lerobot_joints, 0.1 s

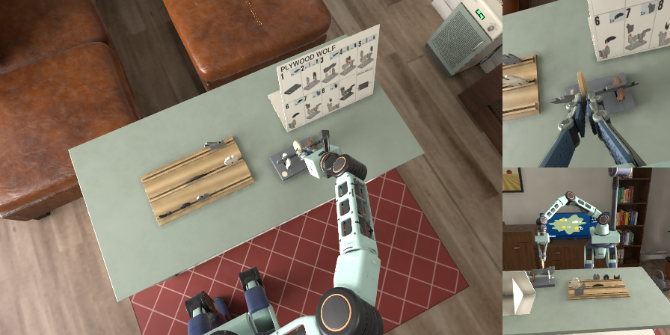R joints 85 55 45 79 -12 41 -55, 479 -496 192, 51 3 -86, 6 -100 0, 5. Torso joints 366. Base. Camera 270 -198 1153, 24 -11 -96, -43 -90 0
{"j1.pos": 85.3, "j2.pos": 54.8, "j3.pos": 45.0, "j4.pos": 79.0, "j5.pos": -12.3, "j6.pos": 40.9, "j7.pos": -55.1, "grip.pos": 4, "t1.pos": 366.0, "forward.pos": 0.0, "left.pos": 0.0, "turn_left.pos": 0.0}

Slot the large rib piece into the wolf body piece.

{"j1.pos": 85.1, "j2.pos": 55.3, "j3.pos": 44.8, "j4.pos": 79.1, "j5.pos": -12.5, "j6.pos": 40.3, "j7.pos": -55.3, "grip.pos": 0, "t1.pos": 366.0, "forward.pos": 0.0, "left.pos": -0.1, "turn_left.pos": 0.0}
